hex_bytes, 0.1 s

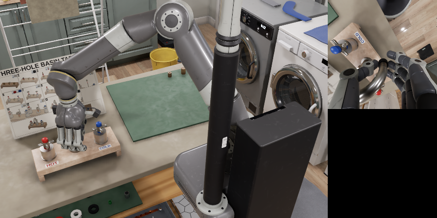R -327 883 961, 0 100 0, -19 0 -98, 23, tips 0 -22 175, 30 20 177, 0 24 178, -30 19 177. Base. Camera 1054, -1 61 79, 100 2 0

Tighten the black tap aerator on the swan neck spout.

8008008008007FF830DB98007E6807800800800800819807800817800800800800
